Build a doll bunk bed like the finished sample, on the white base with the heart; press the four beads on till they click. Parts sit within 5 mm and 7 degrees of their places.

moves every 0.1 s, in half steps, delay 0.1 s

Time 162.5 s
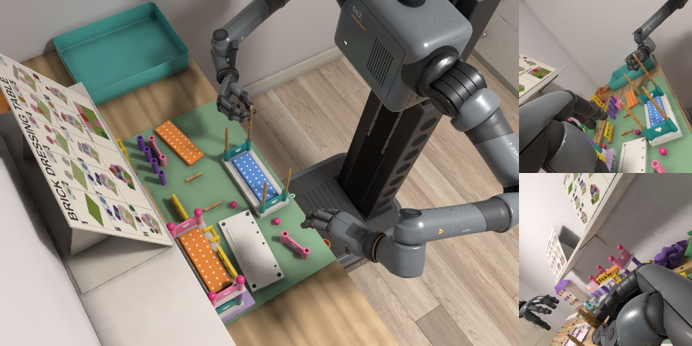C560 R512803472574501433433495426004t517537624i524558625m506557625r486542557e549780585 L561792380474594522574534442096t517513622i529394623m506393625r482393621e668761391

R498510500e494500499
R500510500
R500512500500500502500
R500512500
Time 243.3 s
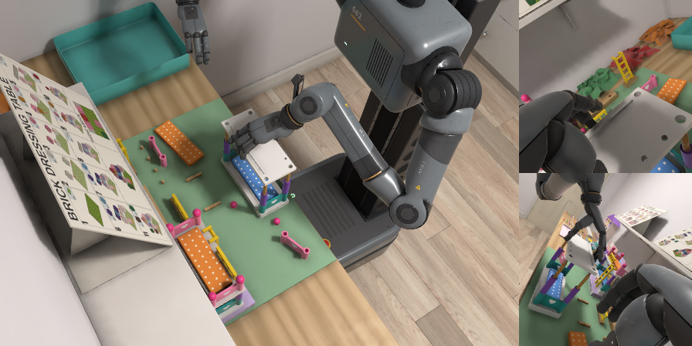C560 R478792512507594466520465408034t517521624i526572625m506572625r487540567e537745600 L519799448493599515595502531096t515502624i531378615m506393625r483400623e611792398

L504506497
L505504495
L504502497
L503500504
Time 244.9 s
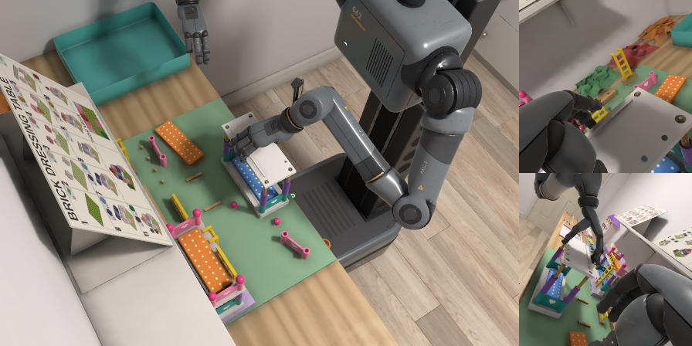C560 R478792512507594466520465408034t517521624i526572625m506572625r487540567e537745600 L519803447494599515595502532096t515502624i531377615m506393625r483400623e613792398

L502510500
L502512500
L500512500
L500512500
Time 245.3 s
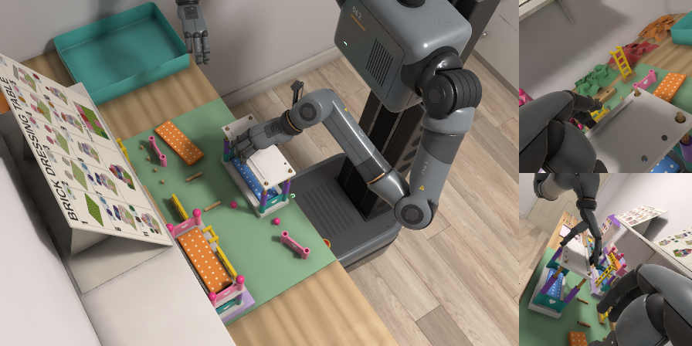C560 R478792512507594466520465408034t517521624i526572625m506572625r487540567e537745600 L519806447494599515595502532096t515502624i531377615m506393625r483400623e614792398

L500512500
L502510500
L502510500
L500510500
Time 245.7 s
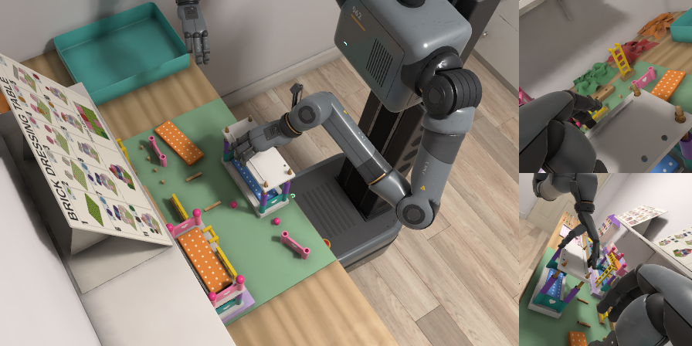C560 R478792512507594466520465408034t517521624i526572625m506572625r487540567e537745600 L519808447494599515595502532096t515502624i531377615m506393625r483400623e616792398

L500510500
L500510500
L500512500
L500512500
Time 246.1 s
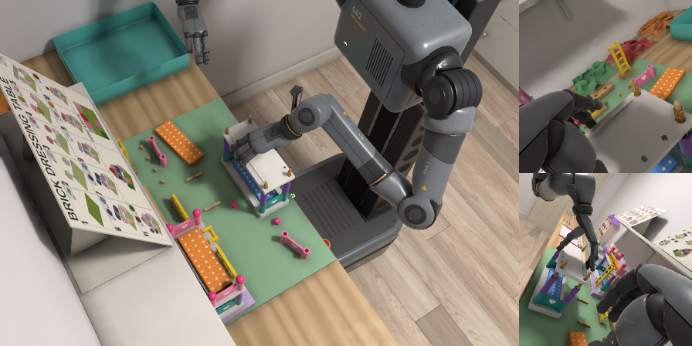C560 R478792512507594466520465408034t517521624i526572625m506572625r487540567e537745600 L519810447493599515595502532096t515502624i531377615m506393625r483400623e616792398

L502510500
L502510500
L500510500
L500510500e501496496
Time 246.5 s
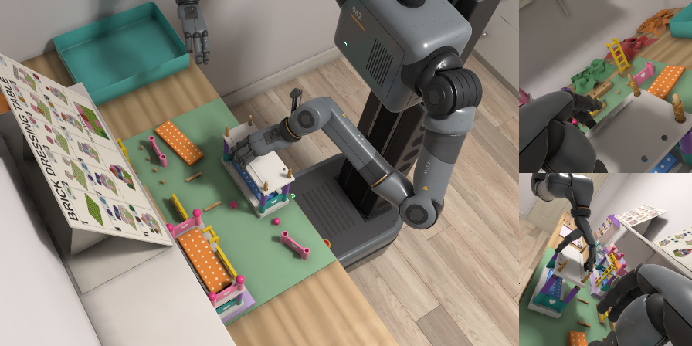C560 R478792512507594466520465408034t517521624i526572625m506572625r487540567e537745600 L520813447494599515595502532096t515502624i531377615m506393625r483400623e618793399

L500510500
L500512500
L500510500502500500500
L500508500
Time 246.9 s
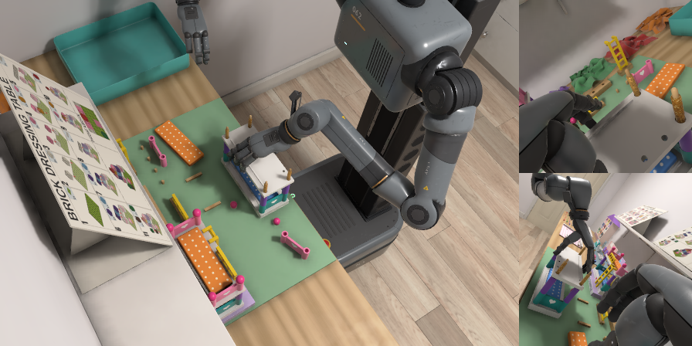C560 R478792512507594466520465408034t517521624i526572625m506572625r487540567e537745600 L519816447494599515595501532096t515502624i531377615m506393625r483400623e619792398

hold
hold
L500500500
hold
hold
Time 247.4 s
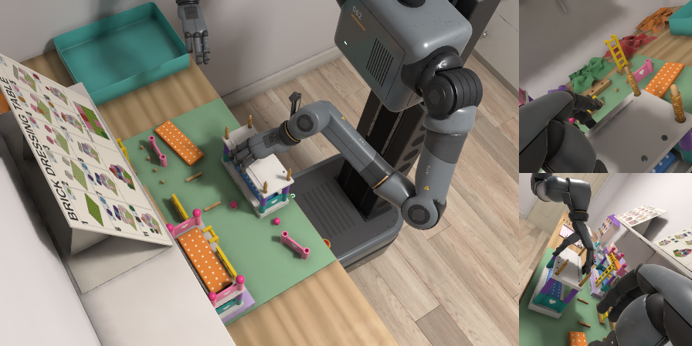C560 R478792512507594466520465408034t517521624i526572625m506572625r487540567e537745600 L519816447494599515595501532096t515502624i531376614m506393625r483400623e619792398

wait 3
Lt499493501i500499499m500502500r501506501
Lt500499500i500499500m500500501r500500501
Lt500501500m500500501r500499500
Lt500501500i500499499m500501500r500499500
Lt500502500
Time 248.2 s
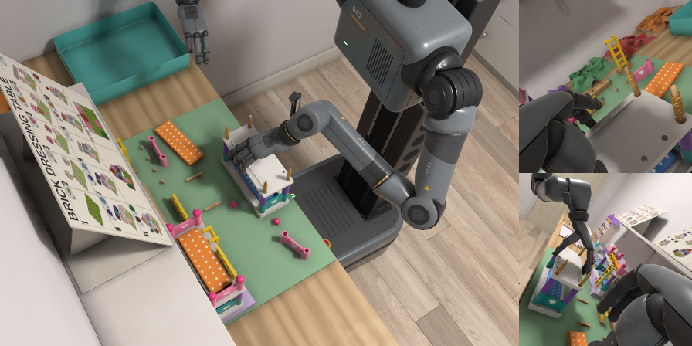C560 R478792512507594466520465408034t517521624i526572625m506572625r487540567e537745600 L519816447494599515595501532096t515505624i531376614m506392625r482398623e619792398

hold
hold
hold
hold
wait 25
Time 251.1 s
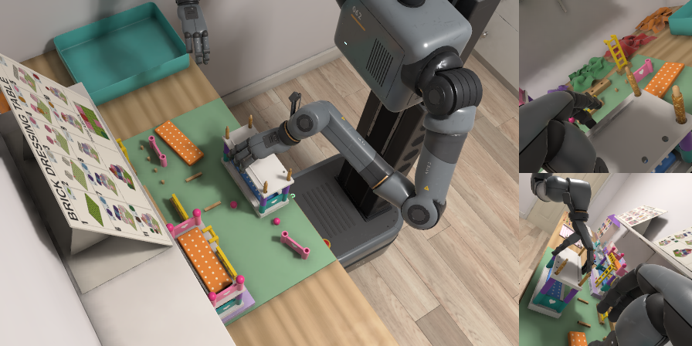C560 R478792512507594466520465408034t517521624i526572625m506572625r487540567e537745600 L519816447494599515595501532096t515506624i531376614m506393626r482398623e619792398

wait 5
Lm500501501
hold
hold
L502500500
hold
hold
L500500500m500501499
hold
hold
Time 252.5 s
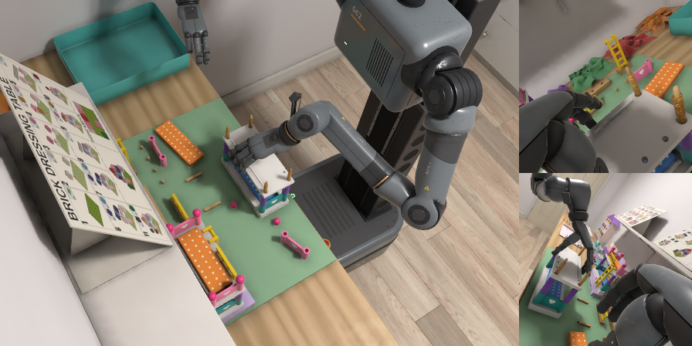C560 R478792512507594466520465408034t517521624i526572625m506572625r487540567e537745600 L519816447494599515595501532096t515506624i531376614m506393625r482398623e619792398

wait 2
L500492500
L500482500
L500476500m500500501
L500476500t500503499i500504502r500499500
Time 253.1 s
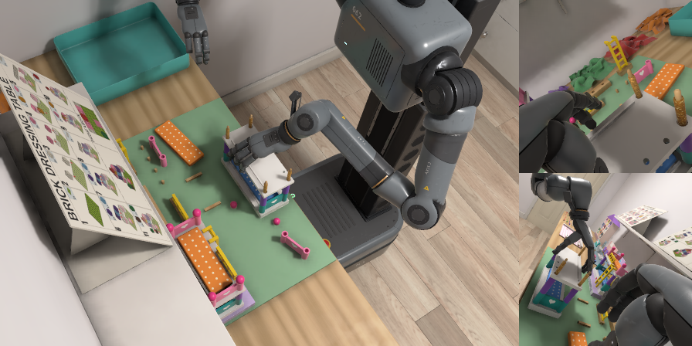C560 R478792512507594466520465408034t517521624i526572625m506572625r487540567e537745600 L519814447494599515595501532096t515506624i531376614m506393625r482398623e618792398

L500480500t501505499i499510506m500499500r500497499
Lt502506498i499513507m500500499r500497499
Li499511506r500497499
Li499508504r500498499
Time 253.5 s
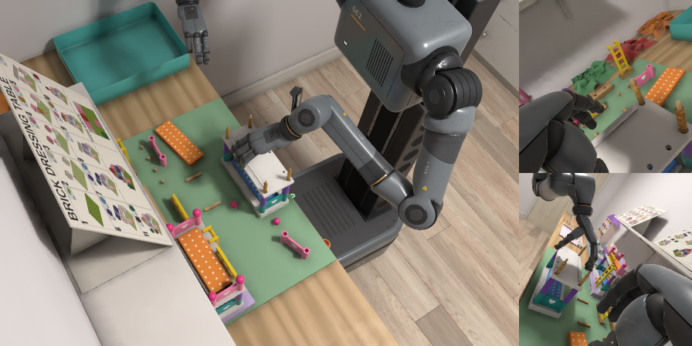C560 R478792512507594466520465408034t517521624i526572625m506572625r487540567e537745600 L519810447494599515595501532096t516511623i530385619m506393625r482395622e617792398

Lt501501500
Li500503501
R497500496502504500500t500496500i500505500m500505500 L502490498498504500500
R493500487504510501500t500490500i501510500m500510500 L501472496496508503500
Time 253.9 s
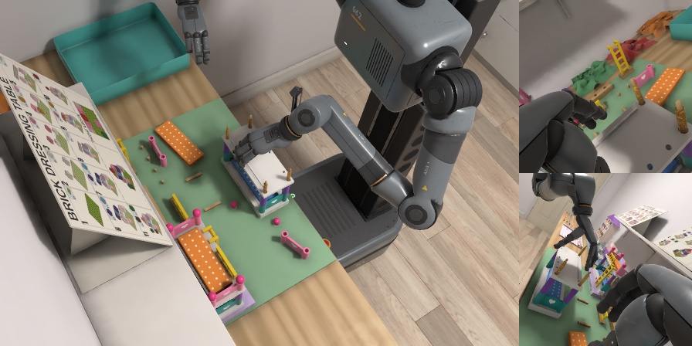C560 R478792512507594466520465408034t517521624i526572625m506572625r487540567e537744600 L519810447494599515595501531096t517512622i529394623m506393625r482394621e617792398

R489508476506518501500t500485500i501515500m500515500 L503456483497514505500
R483522467508526500500t500485500i501514500m500515500 L503446465495520505500
R480532461509530502500 L504442440495524507500
R480538459511534502500m500505499 L504446420496526509500
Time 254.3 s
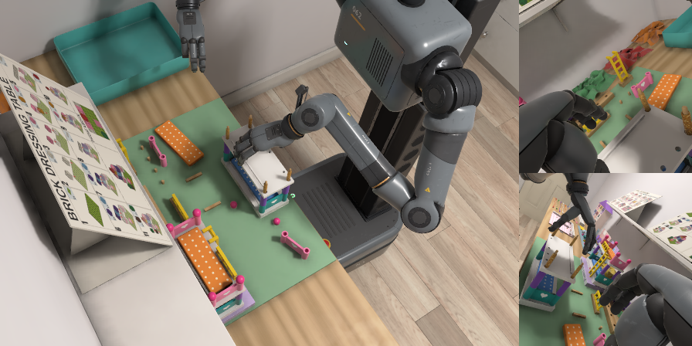C560 R475795507503595470508470405062t517508624i527587625m506587625r487540567e535742600 L520802443492599513598505522096t517513622i529394623m506393625r482394621e617789393

R480540461510534500500 L506456407496528509500
R480540461510534500500 L509464400494530509500
R478542463510534500500 L519472398494530511500
R479542465510534500500 L529478400496530511500
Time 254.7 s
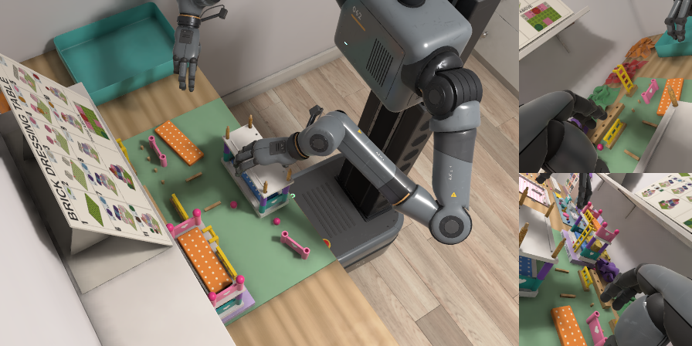C560 R470805498497598479482479404072t517503624i528590625m506591624r487540567e527734596 L521792421487599511599513497096t517513622i529393623m506393625r482394621e633773380

R480542463510534498500 L545482407498532511500
R482544461509534496500 L563486416498532513500
R480546463509534496500 L575492428496530513500e601432515
R481546465510534498500 L583494437498530511500e590462533
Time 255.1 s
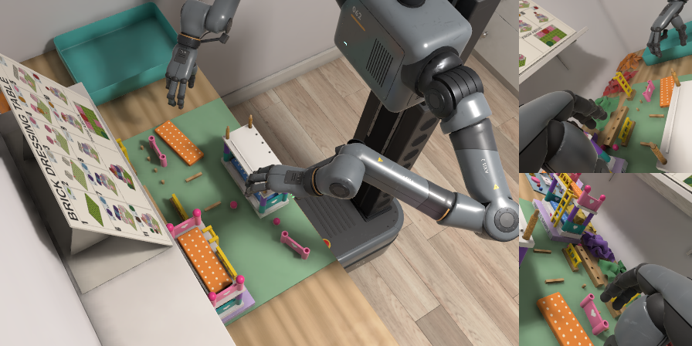C560 R465814491496599488458487410072t517503624i528590625m506591624r487540567e523750590 L532788402481597513594522474096t517513622i529393623m506393625r482394621e654757378

R481548467509536496500 L588498442500530510500e577494548
R481548467509536494500 L591504443500530510500e562520555
R482546471507532495500 L584510442500528508500
R486544478507528496500 L573512445501526506500
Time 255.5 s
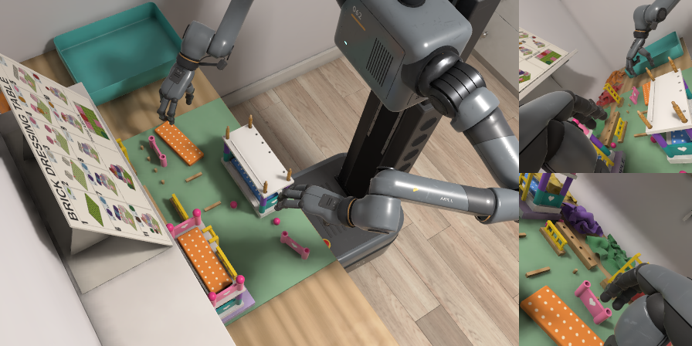C560 R462823485497600495439494421072t517503624i528590625m506591624r487540567e523764583 L549788391476596516585529456096t517513622i529393623m506393625r482394621e666757387

R491532487505520497500 L554516455501522506500
R497516495 L536520464503518504500
L520516478502512502500
L507508493
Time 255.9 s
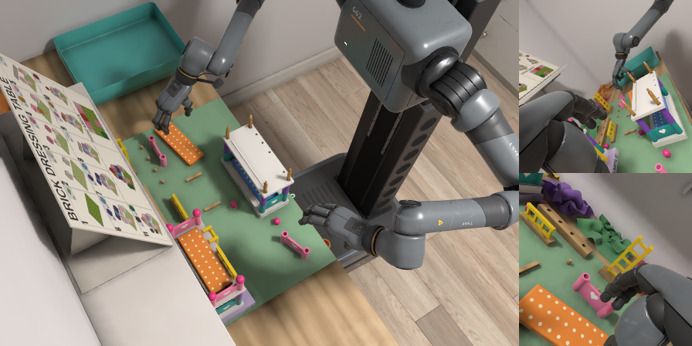C560 R460829481499600499428499431072t517503624i528590625m506591624r487540567e523773576 L561791381473594520575534443096t517513622i529393623m506393625r482394621e669762392

hold
hold
L500500500
R501510496
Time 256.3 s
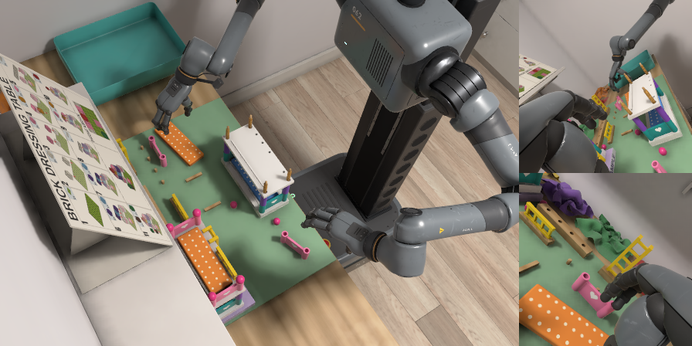C560 R460829482499600499428498431072t517503624i528590625m506591624r487540567e523773576 L561792380474594522574534442096t517513622i529393623m506393625r482394621e668763392

R504528489
R506542480
R509550474
R509548474
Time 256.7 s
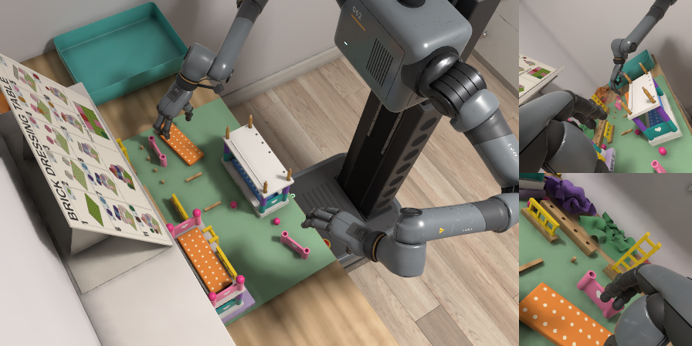C560 R461836479499600499428499431072t517503624i528590625m506591624r487540567e524777572 L561792380474594522574534442096t517513622i529393623m506393625r482394621e668763392

R507544482
R503536493
R502530498
R500522500
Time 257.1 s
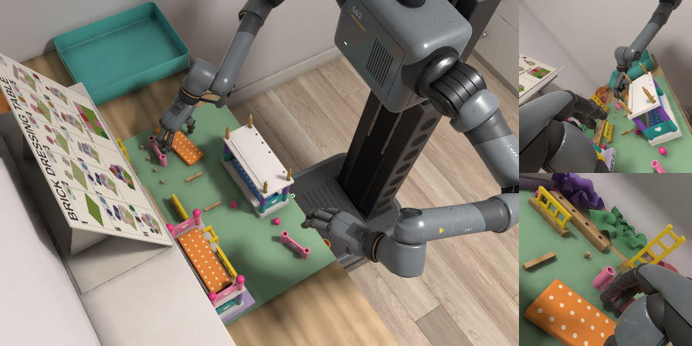C560 R462845475499600499428499431072t517503624i528590625m506591624r487540567e526781568 L561792380474594522574534442096t517513622i529393623m506393625r482394621e668763392

hold
hold
hold
hold
Rt500501500i500499500m500497501
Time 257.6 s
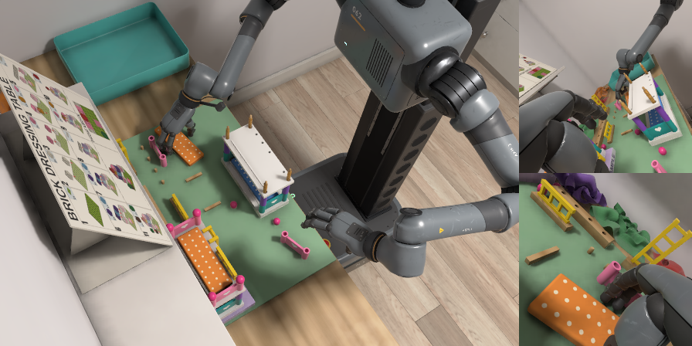C560 R462847475499600499428498431072t517503624i528590625m506591624r487540567e526782568 L561792380474594522574534442096t517513622i529393623m506393625r482394621e668763392

Rt500503500i500497500m500495501
Rm500495500
Rt500503500i500497500m500495500
Rt500503500i500497500m500495500
Rt500503500i500497500m500495500
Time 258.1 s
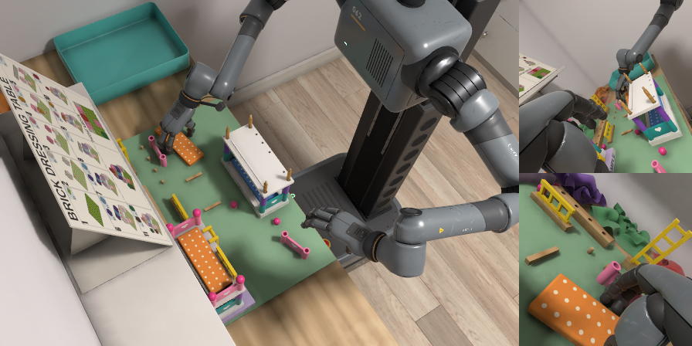C560 R462847475499600499428498431065t517505624i527587625m506586625r487540567e526782568 L561792380474594522574534442096t517513622i529393623m506393625r482394621e668763392

Rt500503500i500496500m500495500
Rt500503500i500496500m500495500
Rt500503500i500496500m500495500
Rt500499500i500496500m500500499
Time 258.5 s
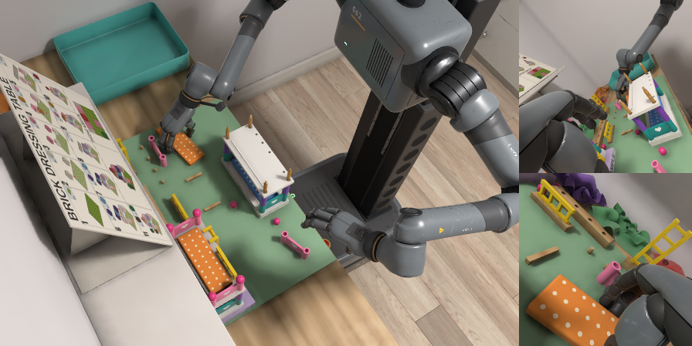C560 R462847475499600499428498431057t517508624i527582625m506580625r487540567e526782568 L561792380474594522574534442096t517513622i529393623m506393625r482394621e668763392

Ri500495500
Ri500495500
Rt500502500i500499500m500499500
Rt501509500i500498500m500496500r500500498
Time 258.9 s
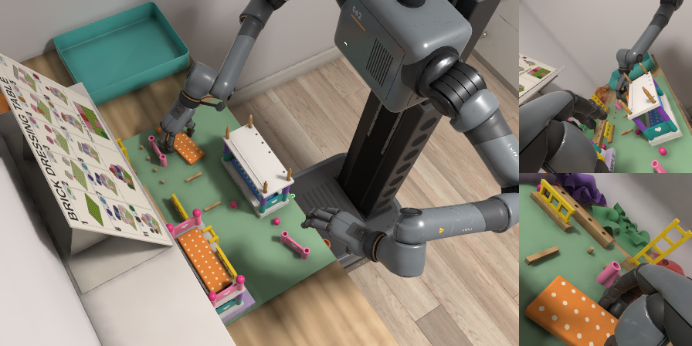C560 R462847475499600499428498431056t517507624i526579625m506580624r487540567e526782568 L561792380474594522574534442096t517513622i529393623m506393625r482394621e668763392

Rt501514499i500496499m500494499r500500497
Rt501514499i500495499m500494499
R500498500t501514499i499492499m500492499r500500497
R500486500500494500500r500500497
R500470500500488500500r500500497
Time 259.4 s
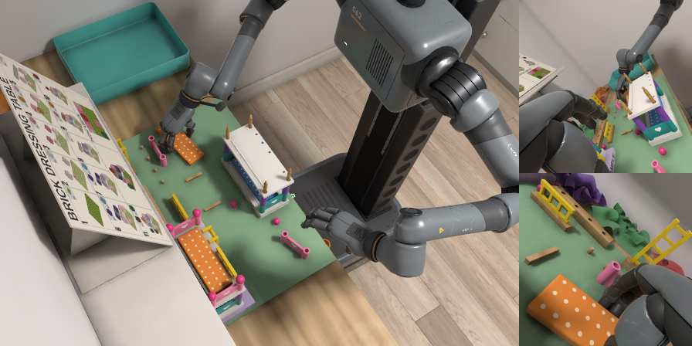C560 R462847475499600499428498431053t517510624i526579625m506579624r487540564e526782568 L561792380474594522574534442096t517513622i529393623m506393625r482394621e668763392

R500458500500478500500t500514499r500500497
R502454500500468500500
R502452500500464500500r500501497
R504452499500462500500
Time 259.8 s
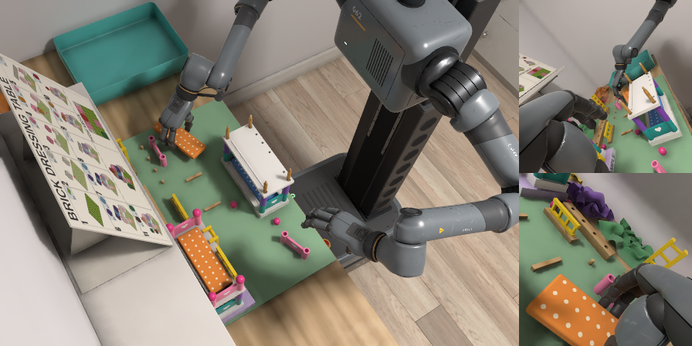C560 R462838475499600499443498418052t516509624i526578625m506578625r487540560e519772573 L561792380474594522574534442096t517513622i529393623m506393625r482394621e668763392

R505450497500462500500
R505450497500464498500t501514499r500501499
R505452497500464498500
R509454496500462500500
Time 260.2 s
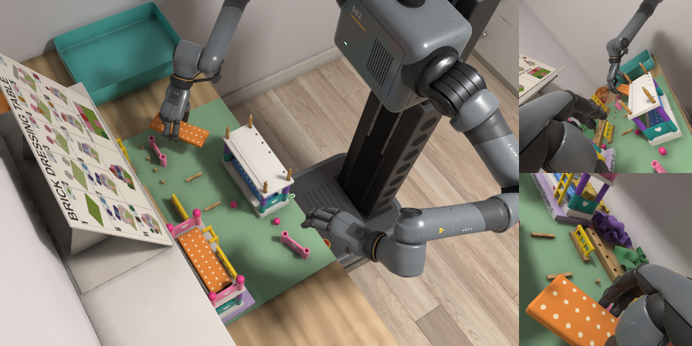C560 R463829475499600498464498407052t516509624i526578625m506578625r487541558e514763575 L561792380474594522574534442096t517513622i529393623m506393625r482394621e668763392

R511454494502464500500
R513454493502464498500
R515454491500462498500
R516456491500462500500
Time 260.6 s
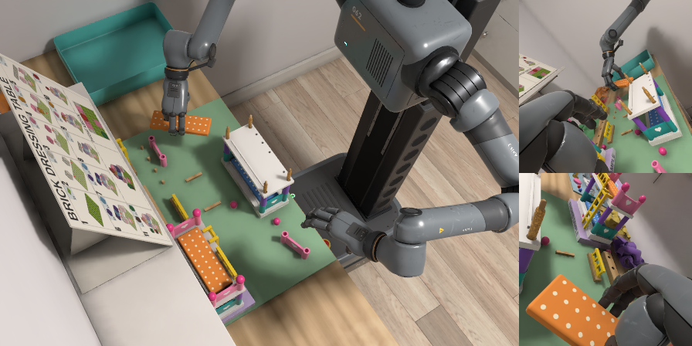C560 R466819473500600498491498400052t516509624i526578625m506578625r487542557e509754574 L561792380474594522574534442096t517513622i529393623m506393625r482394621e668763392

R518456490500464500500
R520456490500464498500e483482485
R522458487500462498500
R522462487500462500500
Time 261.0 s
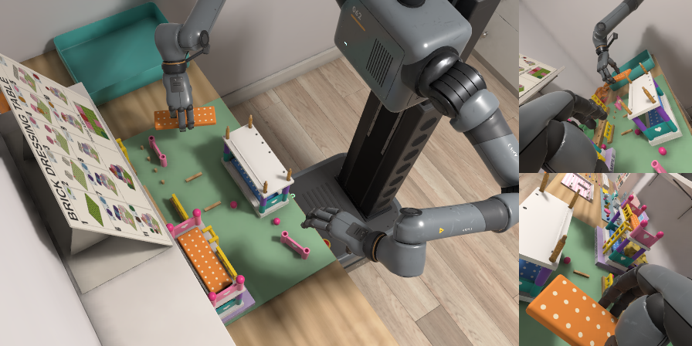C560 R470809471501600498519498402052t516509624i526578625m506578625r487542557e506751572 L561792380474594522574534442096t517513622i529393623m506393625r482394621e668763392

R526464485500464500500
R527464484502464500500
R531466484502464500500
R531468484500464500500
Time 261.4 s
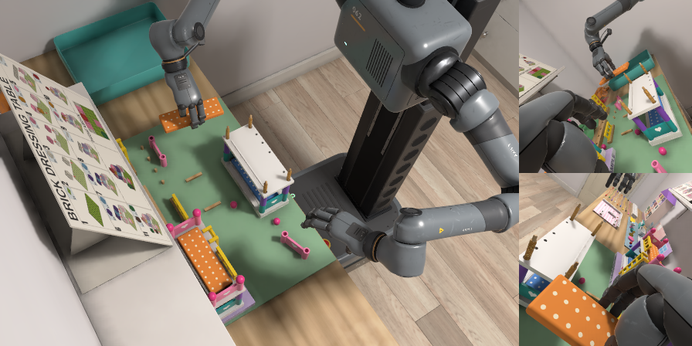C560 R476800468501600498549498413052t516509624i526578625m506578625r487542557e502749565 L561792380474594522574534442096t517513622i529393623m506393625r482394621e668763392

R533472481500464498500
R535474481502464498500
R537476480502464500500
R539480480500462500500
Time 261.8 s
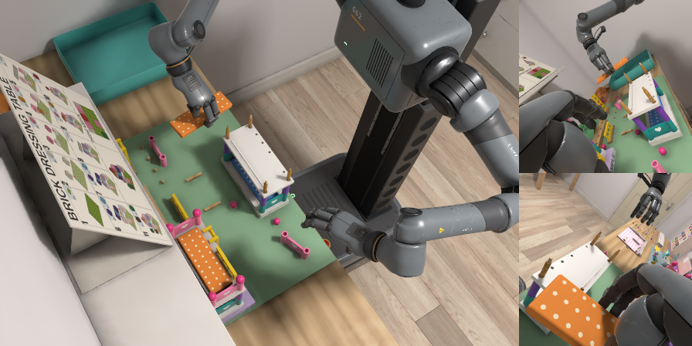C560 R483794464502600499570498429052t516509624i526578625m506578625r487542557e498749558 L561792380474594522574534442096t517513622i529393623m506393625r482394621e668763392

R541484480500462500500
R540486478500464500500
R540488478500464500500
R542492477500464500500e489498457
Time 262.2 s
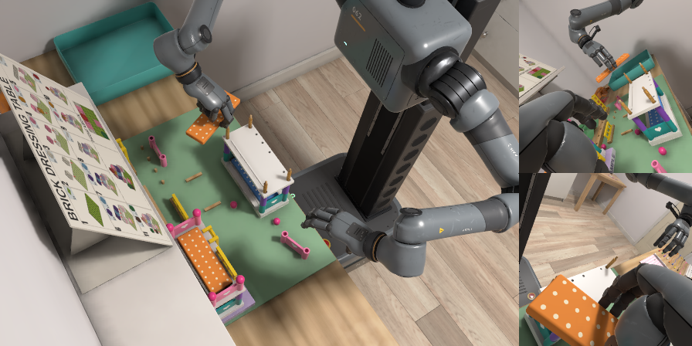C560 R492790459502600499587498451052t516509624i526578625m506578625r487542557e496750550 L561792380474594522574534442096t517513622i529393623m506393625r482394621e668763392

R542496477500464500500e489496457
R542498477502464500500
R543502479502464500500
R543506479500464500500
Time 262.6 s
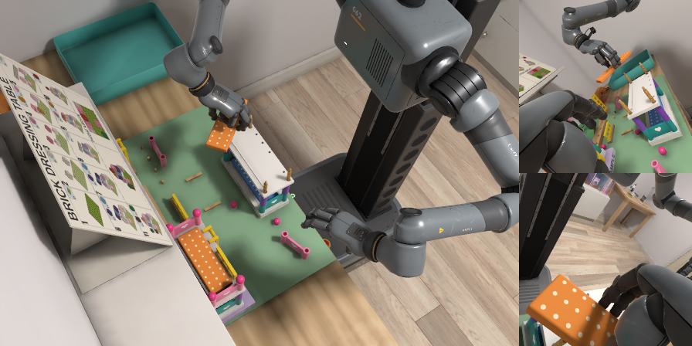C560 R501790454502600500597498477052t516509624i526578625m506578625r487542557e494750540 L561792380474594522574534442096t517513622i529393623m506393625r482394621e668763392

R540512478500464500500
R540516478500462500500t502514499m500492498r500501499
R539520480500462500500
R537526482500464500500
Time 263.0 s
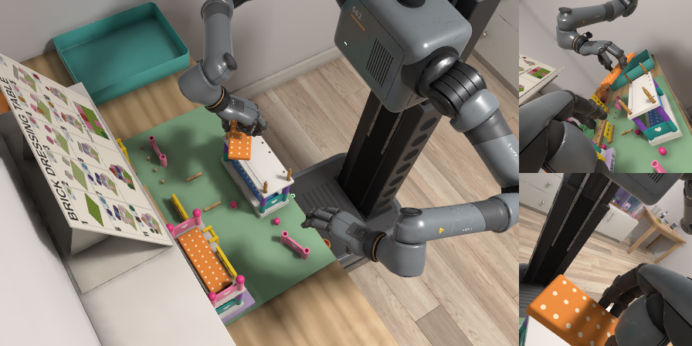C560 R509792450502600500600498502052t517509624i526578625m506578625r487542557e494752532 L561792380474594522574534442096t517513622i529393623m506393625r482394621e668763392

R533530483500464500500
R529532484500464500500e504494456
R524538487500464500500e500482459
R518540490500464500500e500482461
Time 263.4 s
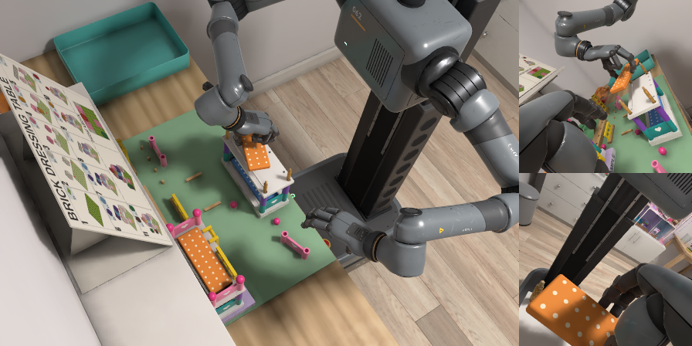C560 R517799446502600501595498532052t517509624i526578625m506578624r486543556e495752520 L561792380474594522574534442096t517513622i529393623m506393625r482394621e668763392

R511540496500466500500e502486467
R506536499500472500500e503492475
R502522500498484500500e503500485
Re501502496
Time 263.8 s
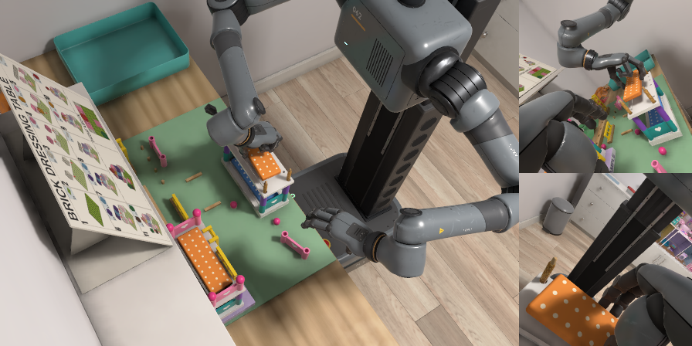C560 R519808445502600502585497553052t517509624i526578625m506578624r486543556e496750514 L562792380474594522574534442096t517513622i529393623m506393625r482394621e668763392

R500498500500500500500
hold
hold
R500500500
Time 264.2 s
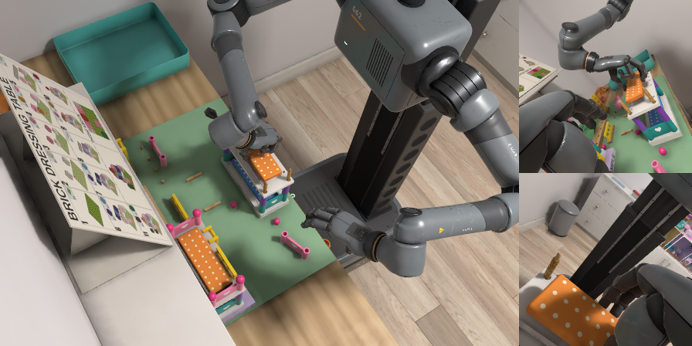C560 R519808445502600501584498554052t517509624i526578625m506578624r486543556e496750514 L561792380474594522574534442096t517513622i529393623m506393625r482394621e668763392

R500504502
R503510504500498500500
R503512504
R502512502498498500500
R502510502498496498500
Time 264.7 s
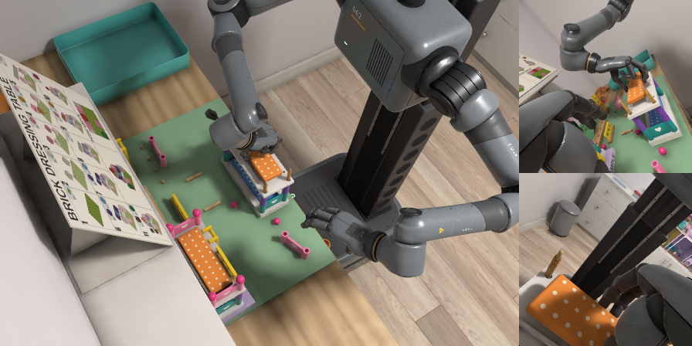C560 R519809445502600501584498554052t517509624i526578625m506578624r486543556e496751514 L561792380474594522574534442096t517513622i529393623m506393625r482394621e668763392

R502510502
R500510500
R500508500
Rt500514499
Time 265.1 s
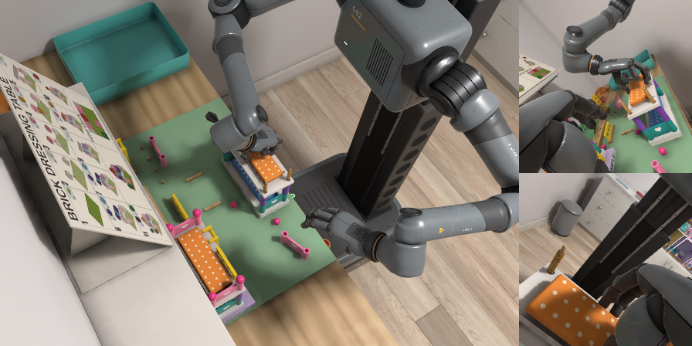C560 R520812445502600500583498556052t517509624i526578625m506578624r486543556e497753515 L561792380474594522574534442096t517513622i529393623m506393625r482394621e668763392

hold
R500500500
hold
hold
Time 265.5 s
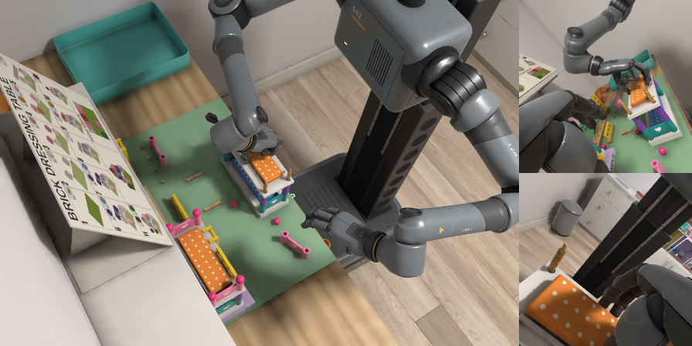C560 R520812445502600500583498556052t517509624i526578625m506578624r486543556e497753514 L561792380474594522574534442096t517513622i529393623m506393625r482394621e668763392

Ri500494499m500493498
Rt500507500i500497500m500497499
Rt500499500i500501500m500500501
Rm500501500
Rt500499500i500502500m500501500
Rt500498500i500502500m500502500
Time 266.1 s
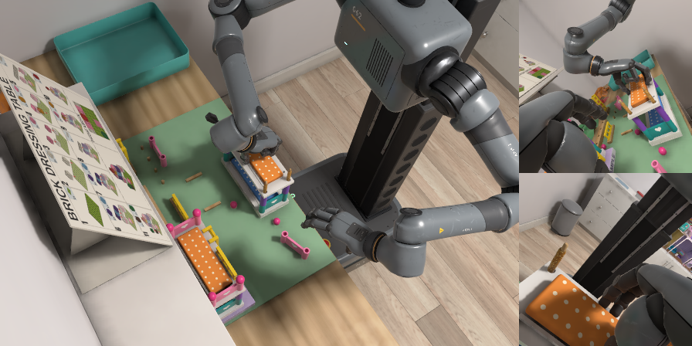C560 R520812445502600500583498556056t517507624i527580625m506579625r486543556e497753514 L561792380474594522574534442096t517513622i529393623m506393625r482394621e668763392

Rt500497500i500503500m500503500
Rt500492500i501510500m500511500r500498504
Rt500495500r500497506
Rt500499500r500498508
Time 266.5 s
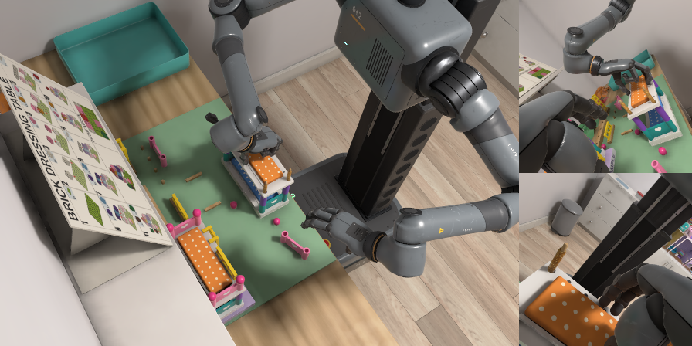C560 R520812445502600500583498556064t516503624i527584625m506584625r487542557e497753514 L561792380474594522574534442096t517513622i529393623m506393625r482394621e668763392

hold
R500492500r500500504
R500480502
R500474502e494484499
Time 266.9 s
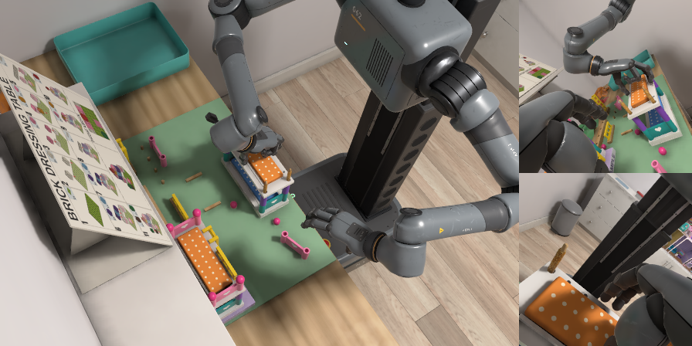C560 R520811445502600500583498556072t517502624i528590625m506591625r487540565e496752515 L561792380474594522574534442096t517513622i529393623m506393625r482394621e668763392

R500476500r500500501e492474500
R500484500e493478497
hold
hold
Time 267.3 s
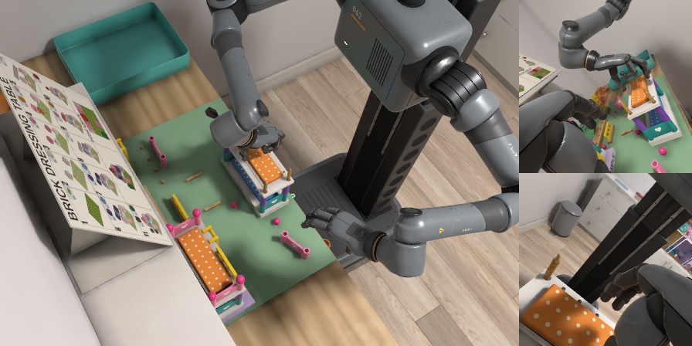C560 R520807445502600500583498556072t517502624i528590625m506591625r487540566e495748515 L561792380474594522574534442096t517513622i529393623m506393625r482394621e668763392

hold
R500494500e500496500 L500494500e502490500
R500480500e500482500 L500482500e502476500
R500464500e500466500 L500464500e502462500
